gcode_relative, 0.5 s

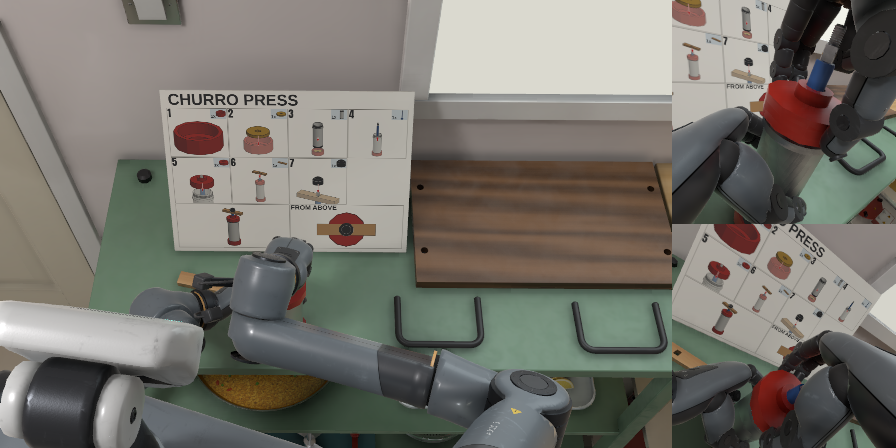R 471 59 168, 0 1 -100, 100 5 0, 61, tips 15 8 123, 27 85 125, 6 87 124, -13 42 57. L 471 52 76, 3 -79 -62, -100 -4 0, 46, tips 16 -16 123, 26 -76 125, 6 -81 125, -14 -43 56. Base. Camera -59 -193 1223, 52 17 -84, 31 -95 0

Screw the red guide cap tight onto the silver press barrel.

T1 G91 G1 X-0.3 Y1.8 Z1.8 A0.6 B0.0 C-2.7 S46.1
T2 G91 G1 X0.0 Y-1.7 Z0.8 A-0.1 B-0.1 C-0.4 S30.8
T2 M100 (thumb) -0.2 1.8 0.9
T2 M100 (index) 0.0 -1.8 0.4
T2 M100 (middle) 0.0 -0.2 1.1
